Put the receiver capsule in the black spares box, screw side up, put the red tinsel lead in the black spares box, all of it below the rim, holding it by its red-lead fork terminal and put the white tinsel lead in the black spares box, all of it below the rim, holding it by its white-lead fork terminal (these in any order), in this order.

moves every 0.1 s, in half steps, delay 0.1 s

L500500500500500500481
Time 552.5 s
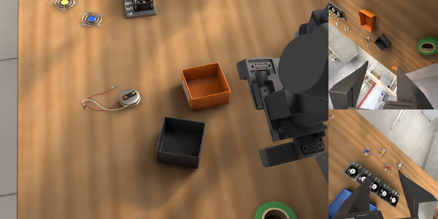C552 R473660482439576477427457554075 L530650361440577524523545414075

L489500512500498502500
L474500531499494506500
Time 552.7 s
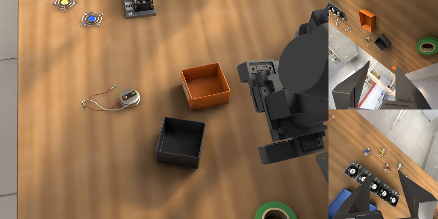C552 R473660482439576477427457554075 L530650362440576524523545414056

L454502553497488512500
L435504573496484516500
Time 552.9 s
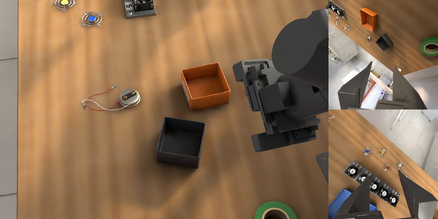C552 R473660482439576477427457554075 L526650366437575522524545414056

L423506586491482518500
L421510590488482518500
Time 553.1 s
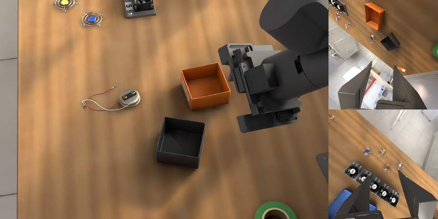C552 R473660482439576477427457554075 L519651374432571516526545415056

L421518590482484514500
L418526585475484510500
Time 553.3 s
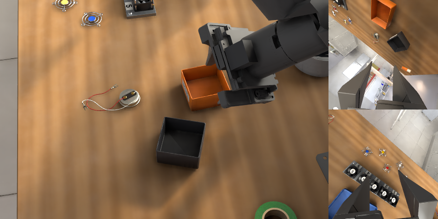C552 R473660482439576477427457554075 L512652383428569509529541414056

L419534579472486506500
L420544573469486501500
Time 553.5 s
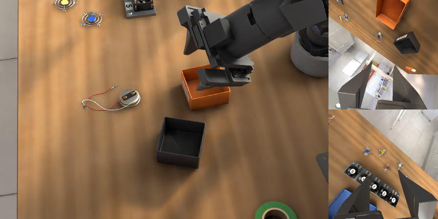C552 R473660482439576477427457554075 L504655390426567499532534412056

L423558564467486492500
L427570554469484484500
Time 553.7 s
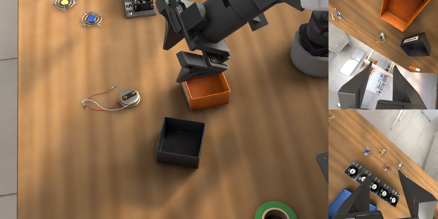C552 R473660482439576477427457554075 L497660397427567488537524410056

L434578542473484477500
L442584525479482474500
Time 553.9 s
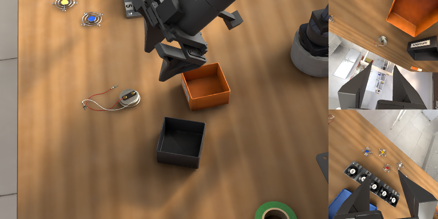C552 R473660482439576477427457554075 L490667401433570478543513411056

L457576514486486474500
L472560506493488478500
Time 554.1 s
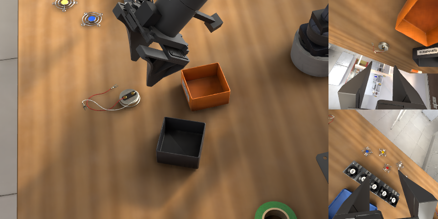C552 R473660482439576477427457554075 L485674403440574471548504413056

L485538503497494485500
L494520501
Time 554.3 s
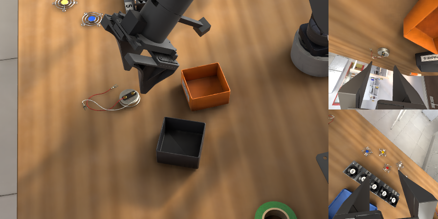C552 R473660482439576477427457554075 L484678403445577468550500414056

L498508500500498498500
hold
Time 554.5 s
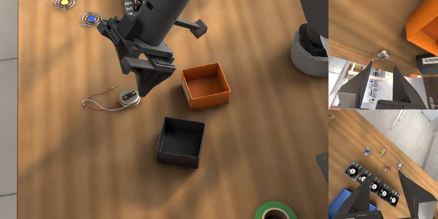C552 R473660482439576477427457554075 L483679403446578468551500414056

hold
L494508499
L485522494498500500497
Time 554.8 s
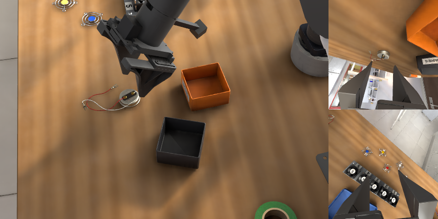C552 R473660482439576477427457554075 L483679403446578468551500414056

L482530491
L485534492498500500495
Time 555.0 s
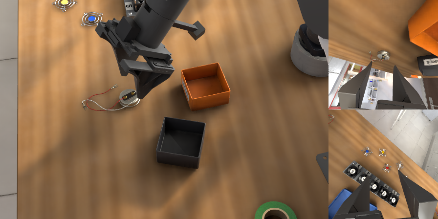C552 R473660482439576477427457554075 L482681403446578468551500414053

L491532496
L496530499
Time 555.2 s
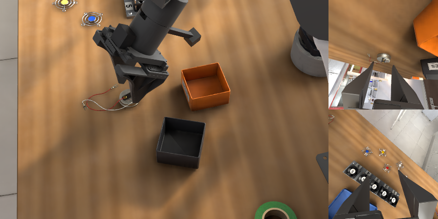C552 R473660482439576477427457554075 L481685402446577467551499414048

L498524500
hold
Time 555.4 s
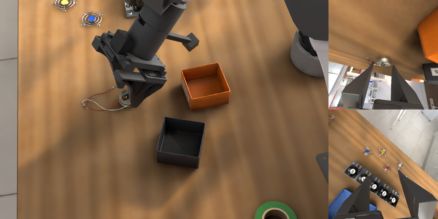C552 R473660482439576477427457554075 L480687402446577467551499414048

hold
L500504500500500500495
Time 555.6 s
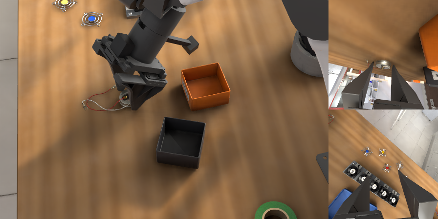C552 R473660482439576477427457554075 L480688402446577467551499414048

hold
L497504503502500500495
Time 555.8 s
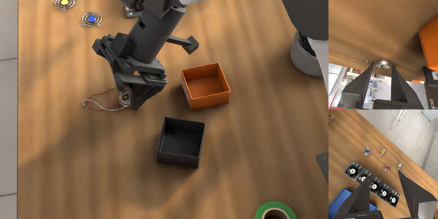C552 R473660482439576477427457554075 L481688401446577466551498414043

hold
L497504503502500500495
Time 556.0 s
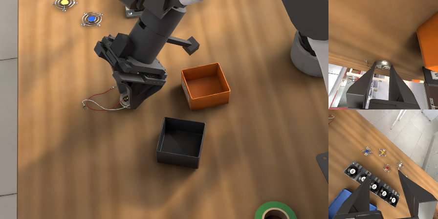C552 R473660482439576477427457554075 L481688401446577466551498414038

hold
hold
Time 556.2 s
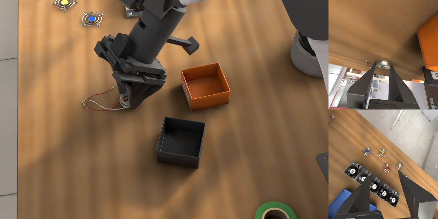C552 R473660482439576477427457554075 L480688401446577466551498414037

hold
L500490500502500500495
L503476497501500502500
L511454490499502504500
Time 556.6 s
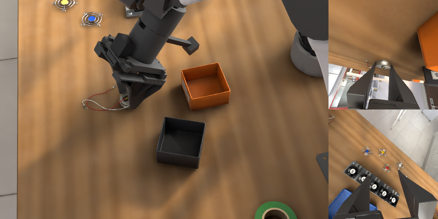C552 R473660482439576477427457554075 L481687401446577466551499414037

L516440485496502507500
L519444480496506509500
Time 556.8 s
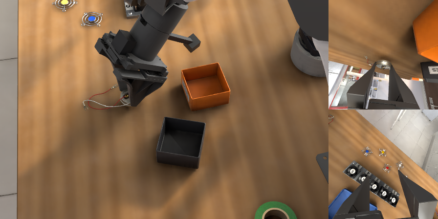C552 R473660482439576477427457554075 L482682400445576467551499414037

L520458478496514507500
L523472473496524507500
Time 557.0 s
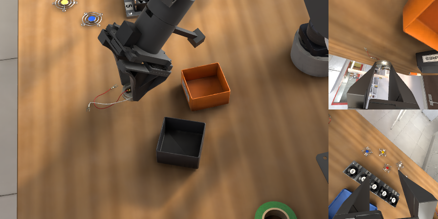C552 R473660482439576477427457554075 L483677398442574467549500413037

L526482471496534509500
L530492468495538511500
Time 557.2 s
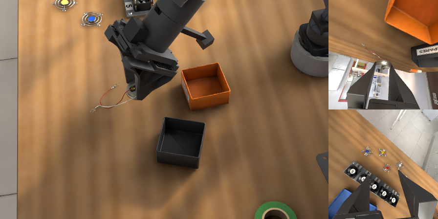C552 R473660482439576477427457554075 L486675396437572471541500409037

L531496464495538511500
L534498463497536505500
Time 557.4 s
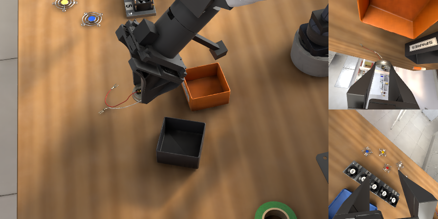C552 R473660482439576477427457554075 L489674392432570479529499404037

L534500461499536498500
L534502461500536490500
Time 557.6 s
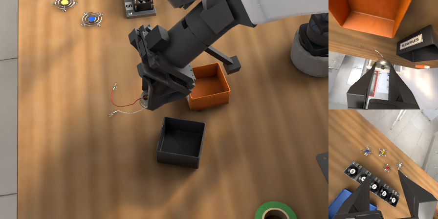C552 R473660482439576477427457554075 L492674389429569486518499402037

L532504462501536486500
L532504462500536484500
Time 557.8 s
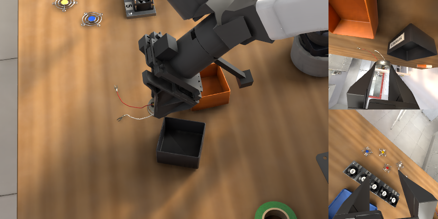C552 R473660482439576477427457554075 L495675385430572495506498400037

L532504462500534482500
L529504466500530484500
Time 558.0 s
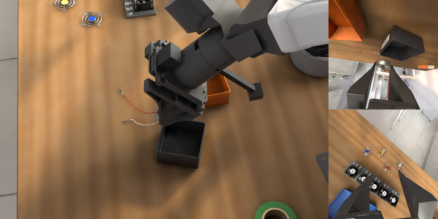C552 R473660482439576477427457554075 L498675381434575502495498400037

L526504471501524488500
L514502483500514492500
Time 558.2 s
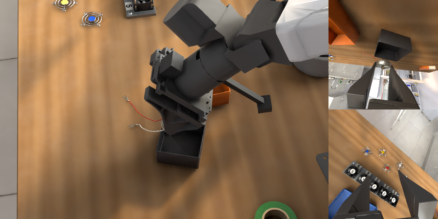C552 R473660482439576477427457554075 L500675378439579508485499401037

hold
L502500499500502500500
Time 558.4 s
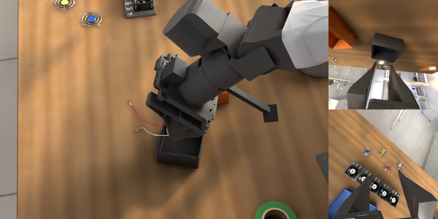C552 R473660482439576477427457554075 L502676377441580511481499402037

hold
hold
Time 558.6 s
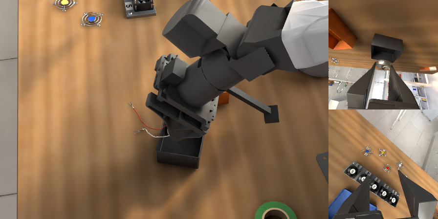C552 R473660482439576477427457554075 L502676377441580511481499402037

hold
hold
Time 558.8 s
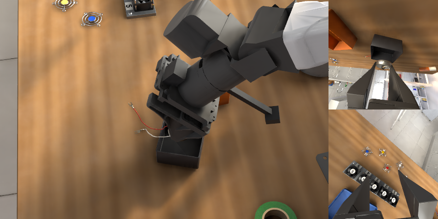C552 R473660482439576477427457554075 L502676377441580511481499402037

L498512501499502498500
L498526501499502496500
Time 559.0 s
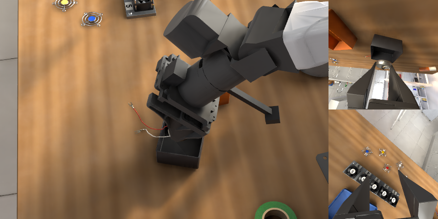C552 R473660482439576477427457554075 L502676377441580511481499402037

L500538502498500493500
L499542504498500493500
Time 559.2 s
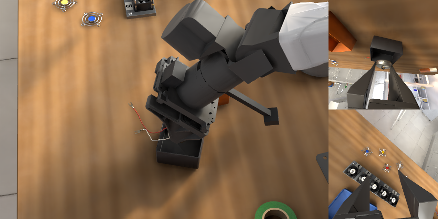C552 R473660482439576477427457554075 L502679377443582511480499402037

L498538501498500493500
L498534500499500494500
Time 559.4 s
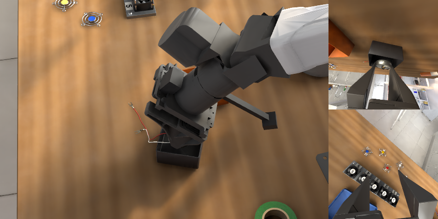C552 R473660482439576477427457554075 L502683377445583509481498402037

L500528502
L500522502500500498510
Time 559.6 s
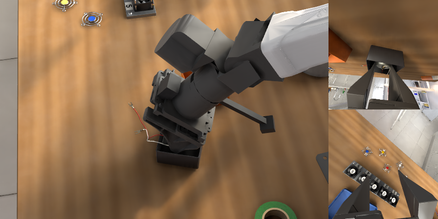C552 R473660482439576477427457554075 L502686377447584509481499402037

L498514500500500500503
hold
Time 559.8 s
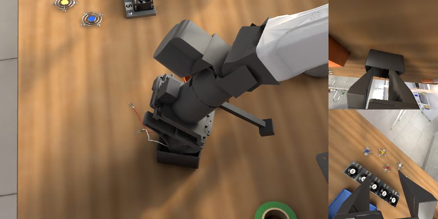C552 R473660482439576477427457554075 L502688377447584509481498402041

hold
hold
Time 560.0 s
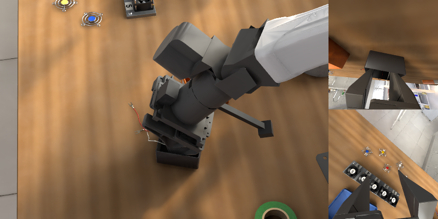C552 R473660482439576477427457554075 L502688377447584509481499402040

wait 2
L500484502
L500464502
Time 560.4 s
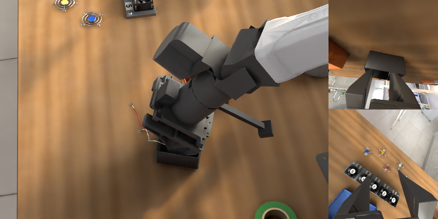C552 R473660482439576477427457554075 L502687377447584509481498402040

L498440501
L498432501500502500497
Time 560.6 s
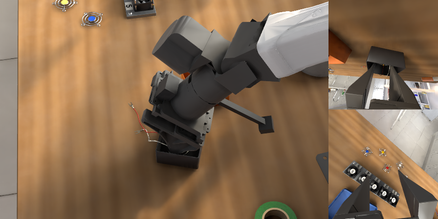C552 R473660482439576477427457554075 L502682377447584509480498402040

L494442509500508500500
L488462518502516500496
